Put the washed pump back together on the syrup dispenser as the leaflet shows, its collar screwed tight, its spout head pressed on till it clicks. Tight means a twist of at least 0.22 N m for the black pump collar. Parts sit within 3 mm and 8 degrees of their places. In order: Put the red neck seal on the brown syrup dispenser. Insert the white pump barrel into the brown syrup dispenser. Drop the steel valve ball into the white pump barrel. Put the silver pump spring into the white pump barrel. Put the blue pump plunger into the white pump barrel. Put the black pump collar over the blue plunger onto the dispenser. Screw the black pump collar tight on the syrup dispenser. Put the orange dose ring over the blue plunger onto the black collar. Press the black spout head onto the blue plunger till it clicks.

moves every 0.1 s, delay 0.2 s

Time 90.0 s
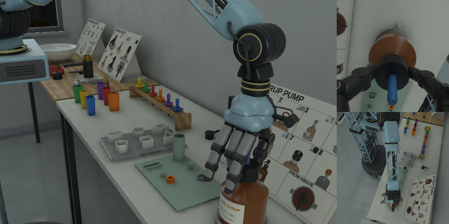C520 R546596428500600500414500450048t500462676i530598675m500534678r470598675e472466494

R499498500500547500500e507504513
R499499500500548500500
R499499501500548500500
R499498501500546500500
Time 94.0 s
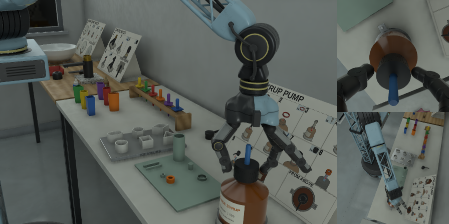C520 R545596429500600499599500513064t500455676i530624657m500543678r470625657e456464468

R499500501500453500500
R499500500501453500500
R499500499501452500500
R499500499500452500500
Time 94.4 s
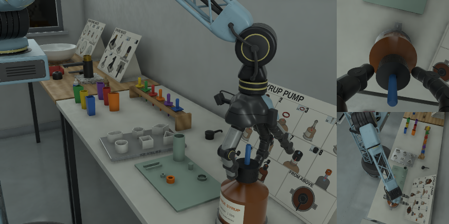C520 R545596429500600500561500579064t500455676i530624657m500543678r470625657e452465462

R500499500500453500500e489508482
R500500500500453500500
R499500498500453500500
R500500500501454500500
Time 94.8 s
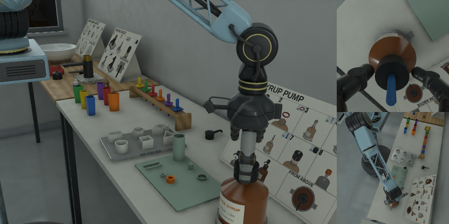C520 R545596429500600500505500600064t500455676i530624657m500543678r470625657e448468454

R501499500501454500500
R500501499500455500500
R500501499500455500500e491512485
R500500500500458500500t500503500m500497500e489516482
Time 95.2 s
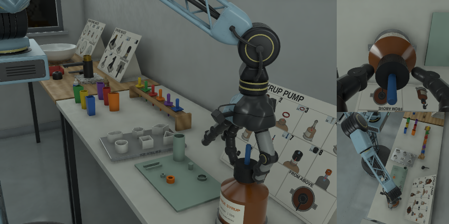C520 R545596428500600501441499581064t500455676i530624657m500543678r470625657e445473449

R500500500501464500500t500507500m500493500
R501500499500475500500t500510500m500490500
R500499500500488500500t500511500m500489500
R500499501t500502499i500499501m500497499r500499501
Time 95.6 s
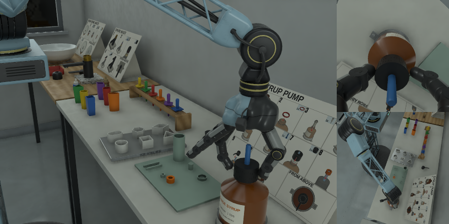C520 R545596428499600500408499539052t500461676i530624657m500536678r470625657e442478443

Rt500507498i500494505m500490497r500493506
Rt500513496i500493506m500482494
R500499501500505499500t500514497i500492506m500481495r500492506
R500498501500516499500t500517496i500492506m500479494r500492506
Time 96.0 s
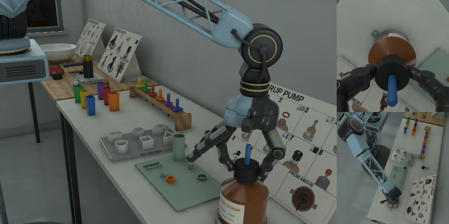C520 R545597428500600501408499539049t500461676i530619662m500534677r470619662e442478443

R500498502500529500500i500492506r500492506
R501498502500539500500i500492505r500492505
R501498502500544500500i500492505r500492505e506489511
R501498502500546500500i500492505r500492505
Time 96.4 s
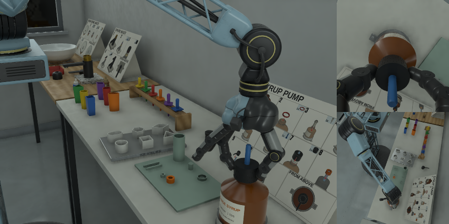C520 R545596428500600501433500575049t500462676i530609669m500535677r470609669e443475446

R501498502499546500500i500492505m500478494r500492505
R501498502499546499500t500515496i500493504r500492505
R501498502500547499500e507490513
R502498502500548500500
